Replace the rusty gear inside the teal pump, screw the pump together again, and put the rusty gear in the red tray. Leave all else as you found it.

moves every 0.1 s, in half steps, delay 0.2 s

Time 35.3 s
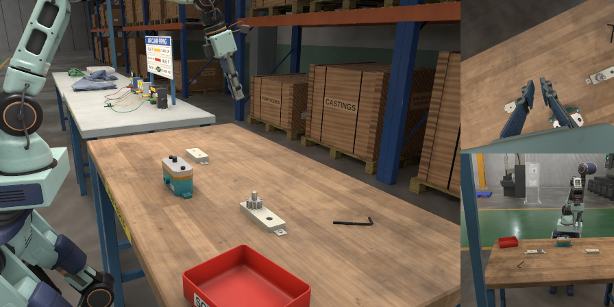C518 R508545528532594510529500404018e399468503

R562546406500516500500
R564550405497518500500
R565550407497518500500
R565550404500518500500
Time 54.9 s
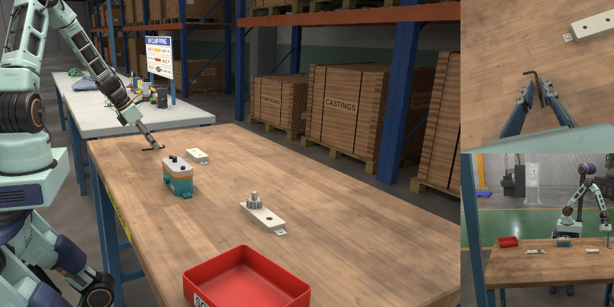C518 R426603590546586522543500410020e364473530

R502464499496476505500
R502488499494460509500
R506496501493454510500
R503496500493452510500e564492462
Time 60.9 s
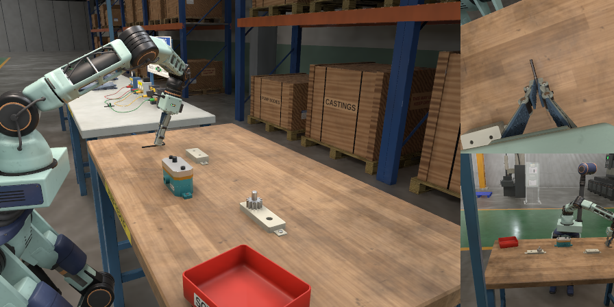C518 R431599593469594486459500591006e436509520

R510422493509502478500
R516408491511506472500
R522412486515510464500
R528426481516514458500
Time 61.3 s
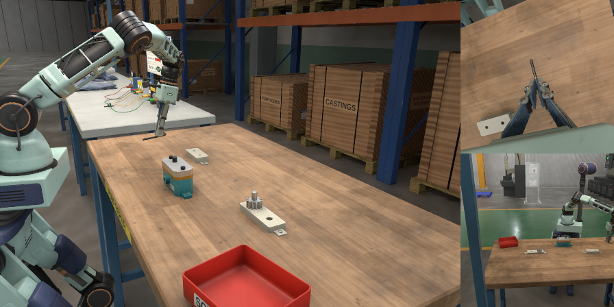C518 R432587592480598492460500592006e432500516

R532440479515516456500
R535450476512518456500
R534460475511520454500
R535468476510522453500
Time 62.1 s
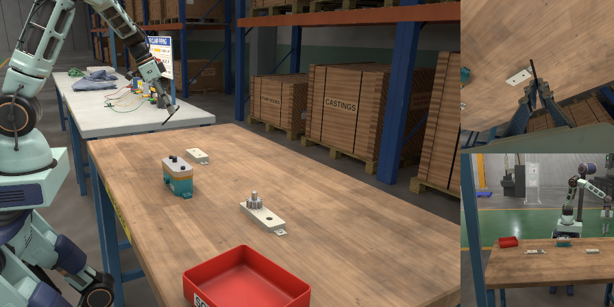C518 R446566583545589506486500599006e401468500

R539506468500524453500e506514541
R543518468498524451500e523528558
R543534468496526451500
R540548470495524454500
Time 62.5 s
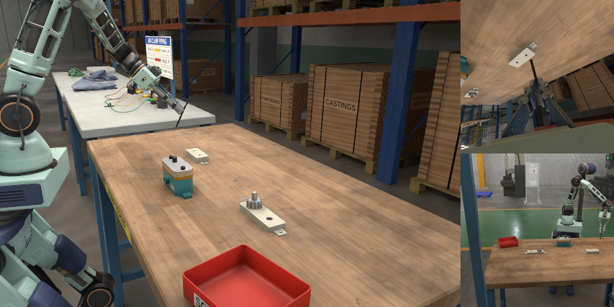C518 R455566576573568497504501600006e396467505

R530556477494518459500
R520558483494512469500
R508552491496506481500
R504544495499502488500
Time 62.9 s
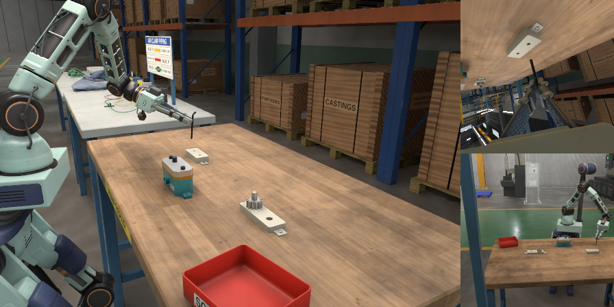C518 R463576570589542482519500598006e404479523

R499528498
R500510500
hold
hold
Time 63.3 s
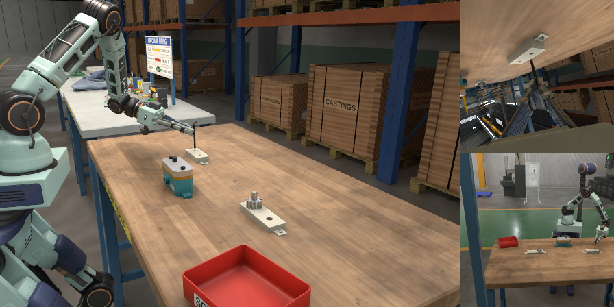C518 R463584569592534480521500598006e408488533

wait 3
R498502501
R497504502
R496504505
R498506504
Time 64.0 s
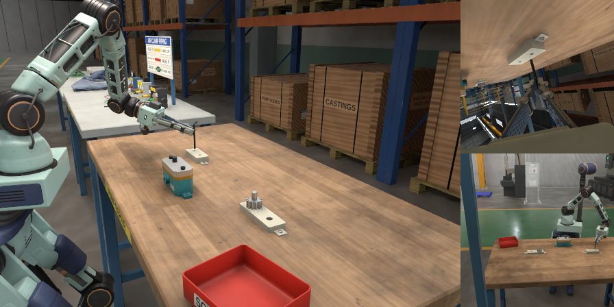C518 R463584569592535480521500598006e408488533

R498506504
R496506505
R498506504
R498508501
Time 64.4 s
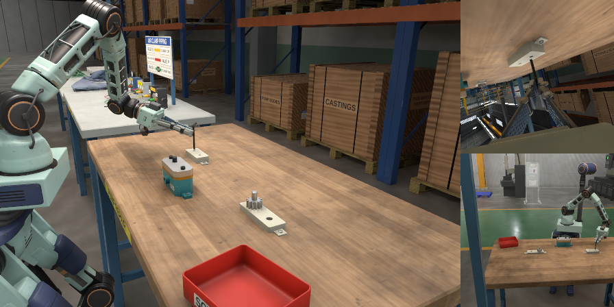C518 R463585570592535480521500598006e408489534

R500510500
R500510500
R500510500
R500510500
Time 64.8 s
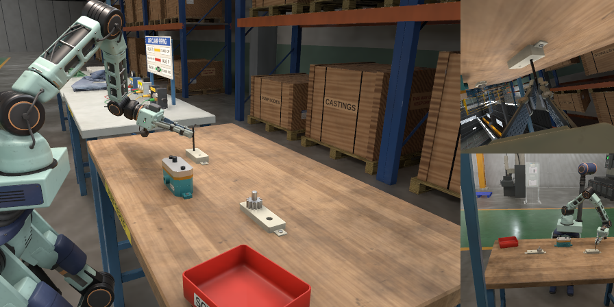C518 R462587571592535480521500598006e408491535

R500510500
R500510500
R500510500
R500510500
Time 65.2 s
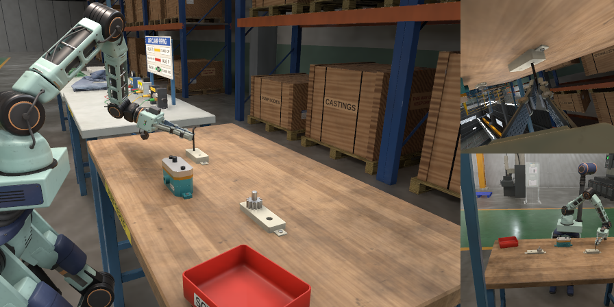C518 R462589571592535480521500598006e409492536

R500510500
R500510500
R500510500
R500510500
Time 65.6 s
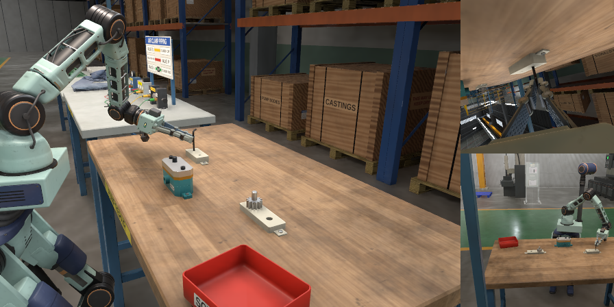C518 R462592571592535480521500598006e409494537

R500500500
hold
hold
hold
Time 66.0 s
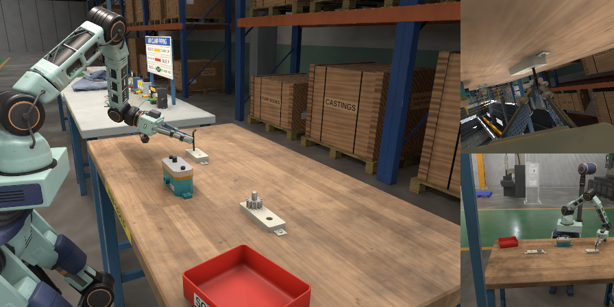C518 R462592571592534480521500598006e409495538

hold
hold
R500500500499500498522
hold
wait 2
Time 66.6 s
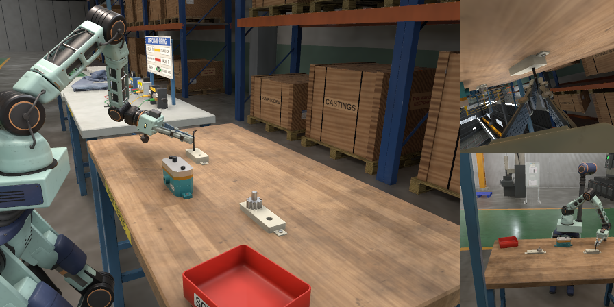C518 R462592571592534480521500598007e409494538

hold
hold
R490494503501502502500
R472484506501502504500
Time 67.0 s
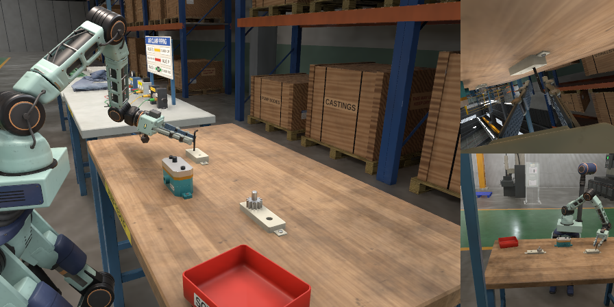C518 R462592571592534480521500598028e409495538

R466468508504506515500
R472452503510516533500
R486444501514524545500
R497450502518530547500
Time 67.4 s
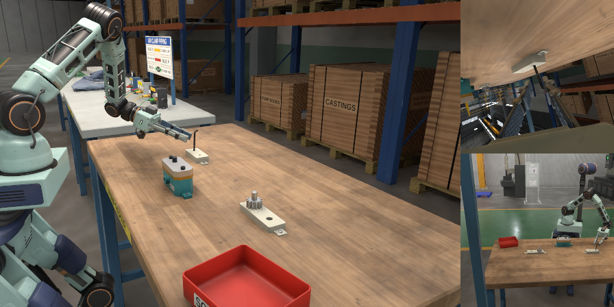C518 R458589572590539479523500597028e407491536

R509460506522536546500
R520470507525546546500
R529480506528552544500e551518472
R538488507533558540500e558530474
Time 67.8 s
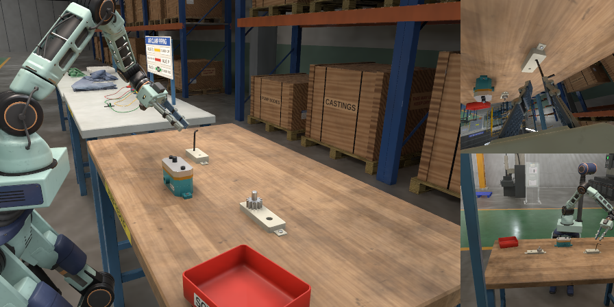C518 R456577573565569469544499590028e408480522

R539494506537566532500e553532478
R536498505540578527500e550530477
R526504505539586518500e539522476
R518510504534596509500e526510471
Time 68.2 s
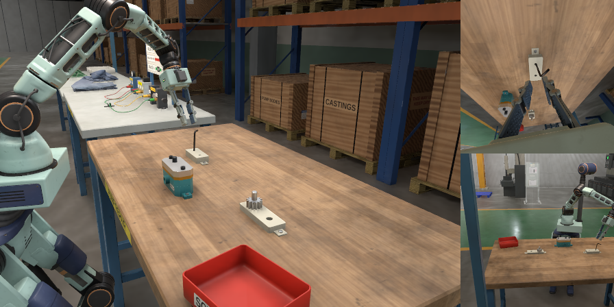C518 R464574574526591468579499562028e419486517

R508512501527590502500e512500473
R504510499517572500500
R500508500510544500500
R498504501504518499500
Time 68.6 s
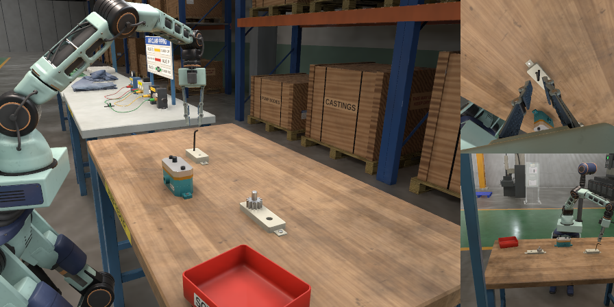C518 R468575575500599485600500498028e425489511

hold
hold
hold
hold
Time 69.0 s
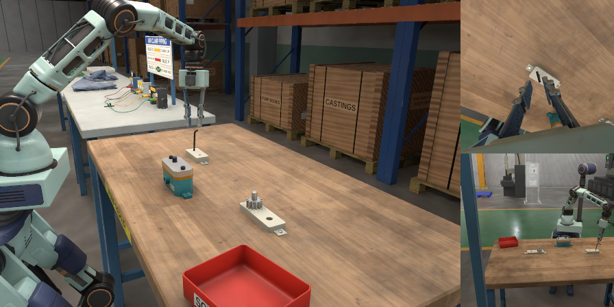C518 R468576575498599490598500478028e425488509

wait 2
R506512498500500503494
R509524498501502504500
R508532497501502504500
R505532496
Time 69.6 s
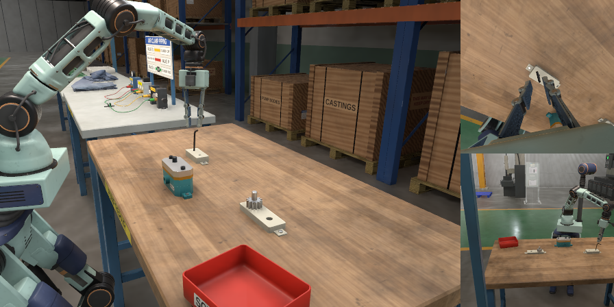C518 R468577575497599490598501479027e426488510

R502530496
R500526497
R499514498
hold
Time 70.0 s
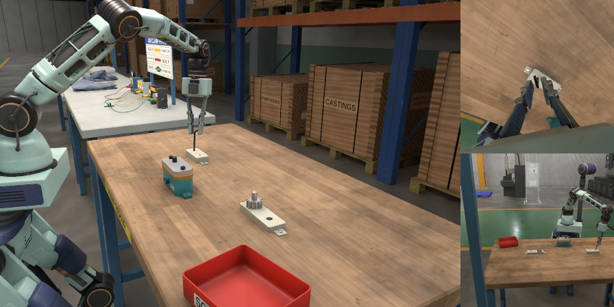C518 R469584575495599490597503478022e428491510

R500500500
R500500500501500502478
hold
hold
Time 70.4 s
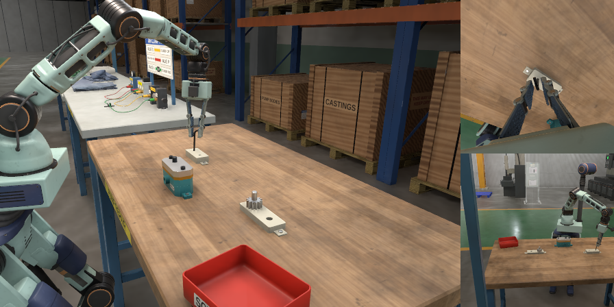C518 R469586574495599490597503478022e428492510

hold
hold
hold
hold
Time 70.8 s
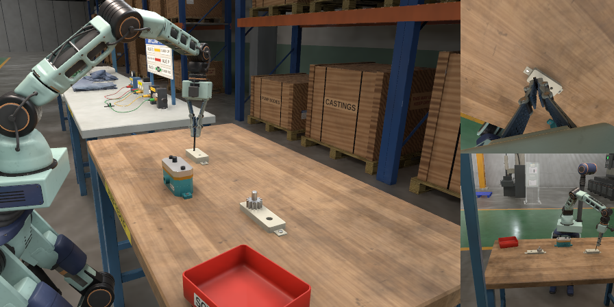C518 R469586574494599490597503478005e429492510

hold
R501480502
R501458502500504500500
R501446494500516497500
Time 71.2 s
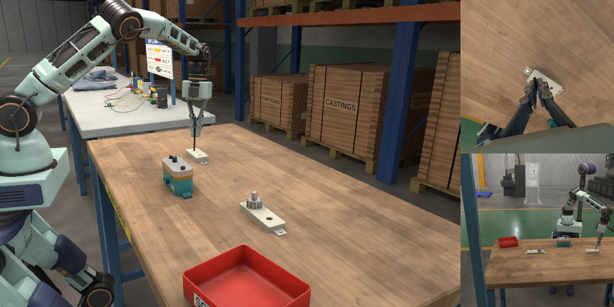C518 R469585574494599490597503478005e429492510

R501444482500534497500
R499442458502560499500
R497440442502582499500
R497446430503592498500
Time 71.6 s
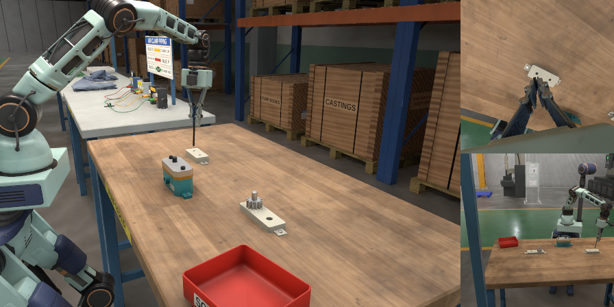C518 R470574572494599492591502460005e425487508

R500454423502594496500
R503466418500592497500e454456452
R505474414499594498500
R508478407499594498500
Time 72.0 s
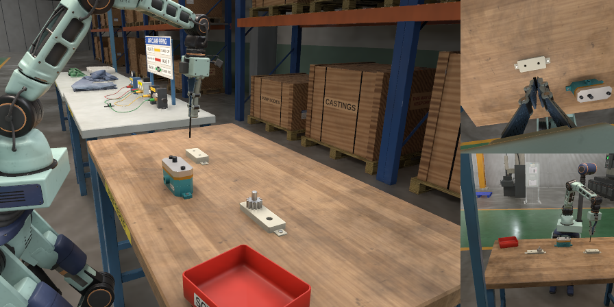C518 R470563556493600499545502411005e415476498

R510480403499594496500
R509482401498594497500
R509482401496594498500
R507484402496592498500
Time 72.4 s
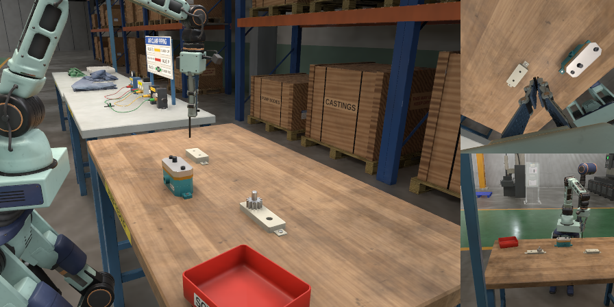C518 R471558535496600503475502403005e404467489

R505488399496592498500
R497496405496578498500
R493502410496568501500
R488508417497558500500
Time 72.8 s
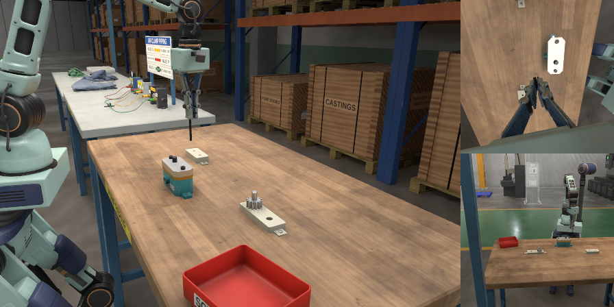C518 R473556513499600503419501441005e394463485

R483514418497552500500
R480516420496548501500
R482516426496544501500
R486512438498534501500
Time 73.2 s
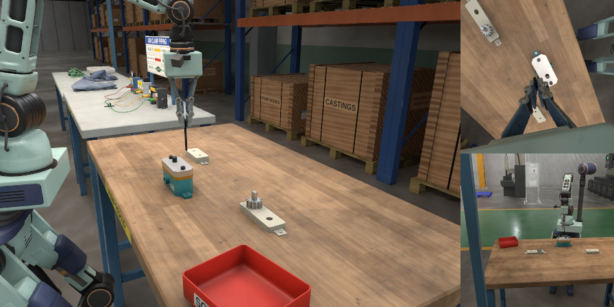C518 R470558495500600501402501481005e387461482

R489508456498524501500
R496504478497514500500
hold
R500500500500500500500
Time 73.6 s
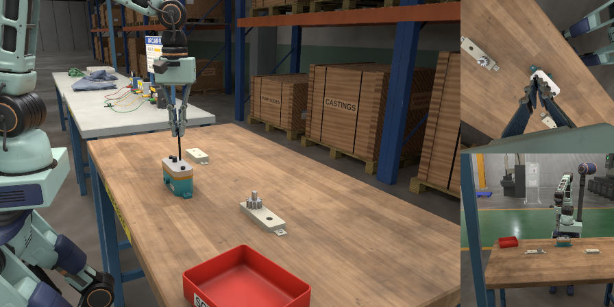C518 R467560483500600500400500505005e385460480

hold
hold
hold
hold
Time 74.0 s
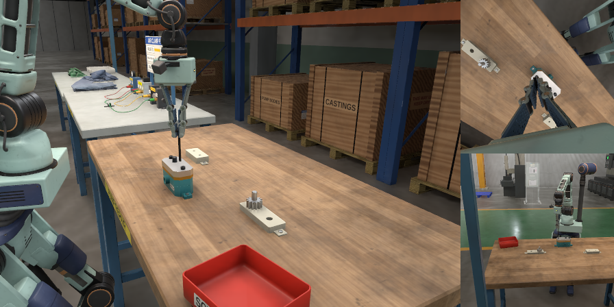C518 R467560483500600500400500506005e384460480

R501502502
R502506503
R504508505
R505508504
R505508504
R505508504
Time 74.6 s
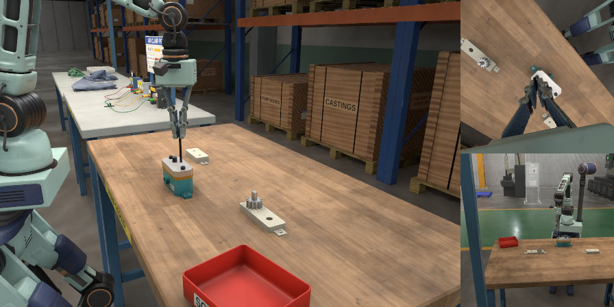C518 R468562484500600500400500505005e385460480

R504508502
R501508502
R500508500
R500508500
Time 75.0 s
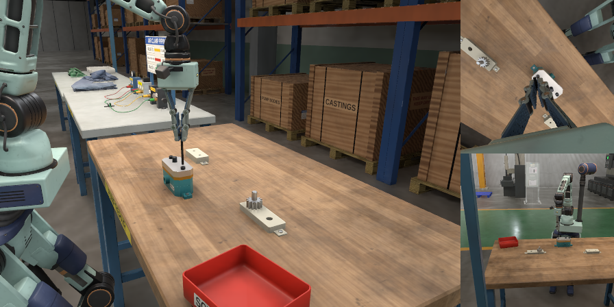C518 R469564484500600500400500505005e387461480

R500510500
R500510500
R500508500
hold
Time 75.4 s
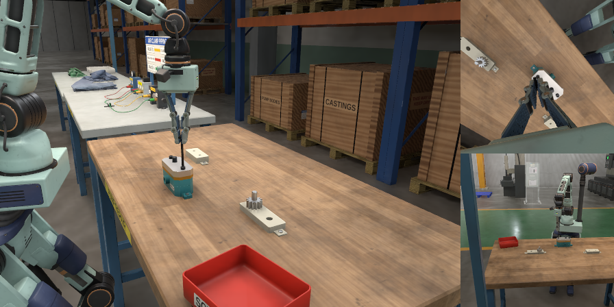C518 R468565484500600500400500505005e388461480

hold
R500500500500498500500
R500500500500494500500
R500500500500486500500
R502500499500480500500
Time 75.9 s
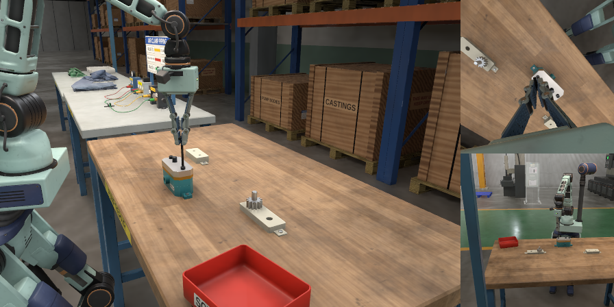C518 R468566484500600500400500505005e388461480

R503500500498470501500
R503500500498460501500
R503500500500446500500
R504500502500432500500
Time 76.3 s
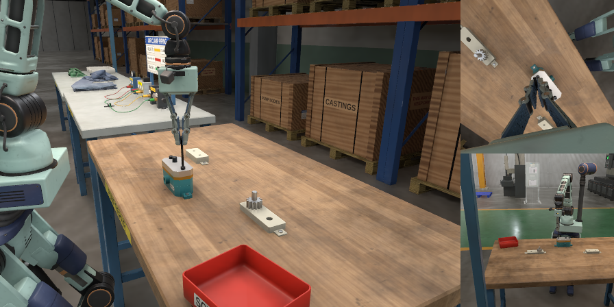C518 R469566484500600500401500490005e388461480

R505500504500414500500
R506500505500396500500
R505500506500388500500
R503500508500388500500
